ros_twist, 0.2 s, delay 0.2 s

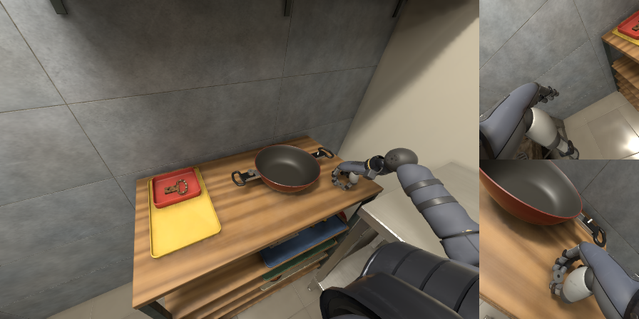R 364 -615 15, 0 0 -100, 100 5 0, 17, tips 16 31 124, 23 63 125, 6 64 125, -10 40 64, -22 39 57. L 352 447 256, 0 0 -100, -100 0 0, 96, tips 15 12 123, 21 -106 124, 4 -106 125, -13 -107 122, -28 -104 102. Base. Head -27 39. Camera 126 -39 528, 69 -35 -63, -45 -89 0

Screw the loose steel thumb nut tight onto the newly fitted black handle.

right_twist: {linear: {x: -0.001, y: 0.000, z: 0.070}, angular: {x: 0.00, y: 0.00, z: 0.00}}
right_gripper: {position: 0.001}
right_thumb: {thumb_x: 0.000, thumb_y: 0.000, thumb_z: 0.000}
right_index: {index_x: -0.001, index_y: -0.005, index_z: -0.003}
right_middle: {middle_x: 0.000, middle_y: 0.000, middle_z: 0.000}
right_ring: {ring_x: 0.000, ring_y: 0.000, ring_z: -0.007}
right_little: {little_x: -0.001, little_y: 0.001, little_z: -0.006}
left_twist: {linear: {x: 0.000, y: 0.000, z: 0.000}, angular: {x: 0.00, y: 0.00, z: 0.00}}
left_gripper: {position: 0.096}
left_thumb: {thumb_x: 0.000, thumb_y: 0.000, thumb_z: 0.000}
left_index: {index_x: 0.000, index_y: 0.000, index_z: 0.000}
left_middle: {middle_x: 0.000, middle_y: 0.000, middle_z: 0.000}
left_ring: {ring_x: 0.000, ring_y: 0.000, ring_z: 0.000}
left_little: {little_x: 0.000, little_y: 0.000, little_z: 0.000}
cmd_vel: {linear: {x: 0.000, y: 0.000}, angular: {z: 0.00}}
head: {pan: 0.00, tilt: 0.00}
